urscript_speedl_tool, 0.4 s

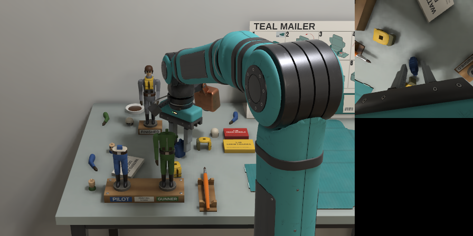R 8 683 1150, 0 100 0, -77 0 63, 36. Base. Camera 718, 0 46 89, 100 0 0

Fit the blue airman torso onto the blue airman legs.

speedl(in_tool([0.001, 0.001, 0.002, 0.00, 0.00, 0.00]), a=5)
rq_move(255)
set_base([0.000, 0.000, 0.000])
